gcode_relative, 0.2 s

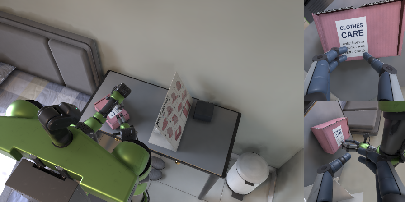R 456 51 226, 66 67 -34, 14 34 93, 16, tips 0 -17 146, 12 16 147, -12 16 146. L 597 158 104, -14 6 -99, 64 77 -4, 37, tips 0 29 146, 12 -25 147, -12 -25 147. Base. Camera -214 -413 1633, 51 20 -84, 38 -92 1

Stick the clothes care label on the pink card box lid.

T1 G91 G1 X0.0 Y0.0 Z0.0 A0.0 B0.0 C0.0 S16.5
T2 G91 G1 X-0.1 Y0.1 Z-10.5 A0.3 B-0.1 C0.0 S35.2
